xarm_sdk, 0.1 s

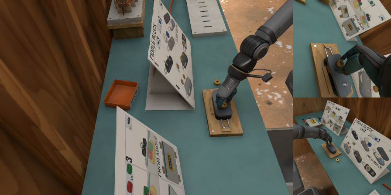R 490 107 61, -1 -2 -100, 82 57 -2, 12, tips 11 22 104, 12 56 106, 6 37 53. Base. Camera 675 615 724, 10 -65 -76, -99 -1 -12
arm.set_servo_cartesian([490.4, 107.1, 60.6, -179.1, 0.7, 124.5])
arm.set_gripper_position(123)
arm.move_thumb(11.5, 22.3, 104.2)
arm.move_index(12.3, 55.7, 105.9)
arm.move_middle(5.7, 37.4, 52.8)
base.move(0.0, 0.0, 0.0)

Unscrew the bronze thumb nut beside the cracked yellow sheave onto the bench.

arm.set_servo_cartesian([491.6, 107.9, 63.5, -180.0, 0.3, 161.4])
arm.set_gripper_position(0)
arm.move_thumb(13.4, 33.5, 100.9)
arm.move_index(15.2, 39.8, 100.9)
arm.move_middle(5.7, 36.9, 53.5)
base.move(-0.1, 0.0, 0.0)
